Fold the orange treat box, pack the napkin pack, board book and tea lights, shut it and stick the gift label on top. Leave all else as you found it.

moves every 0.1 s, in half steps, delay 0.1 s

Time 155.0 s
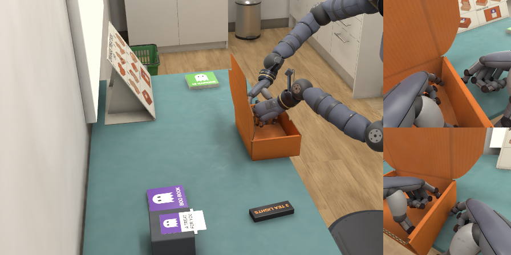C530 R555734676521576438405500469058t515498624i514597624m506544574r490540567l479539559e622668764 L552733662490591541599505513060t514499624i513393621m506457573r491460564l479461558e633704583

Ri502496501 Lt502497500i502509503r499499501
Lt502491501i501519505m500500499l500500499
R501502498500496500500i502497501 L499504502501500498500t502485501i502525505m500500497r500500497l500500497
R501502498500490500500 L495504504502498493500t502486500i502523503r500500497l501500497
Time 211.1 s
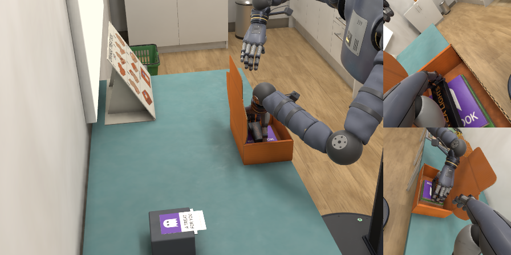C530 R553688693500600500470500405096t515467610i521625611m504626612r488626608l471621588e609642777 L549727634500600500512500401096t516520619i521388620m504389621r487390620l472394601e595690546

Lt498502499i500499499m500497499r500498499l500498499
Lt500503498i500497498m500496498r500497498l500497498
Lt505504498i500496497m500495497r500496497l500496497
Lt498507495i500492494m500492494r500488491l499488489
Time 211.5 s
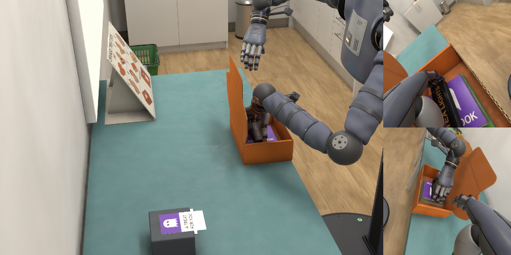C530 R553688693500600500470500405096t515467610i521625611m504626612r488626608l471621588e609642777 L549727633500600500512500401096t515524617i521385619m504385620r487387618l472392600e595690546

Lt496505496
Lt498503497m500495497r500494495
Li500498499l499496496
Ll499497497
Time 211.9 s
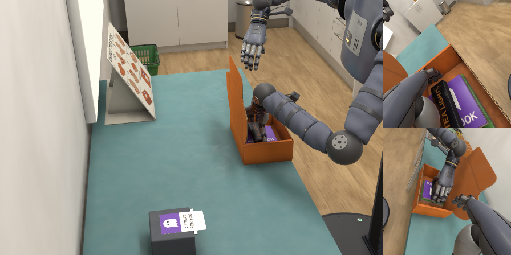C530 R553688693500600500470500405096t515467610i521625611m504626612r488626608l471621588e609642777 L549727633500600500512500401096t514530612i521378613m504377614r487376611l472383592e595690546

hold
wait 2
L500456500
L503414495
L509410476500494500500
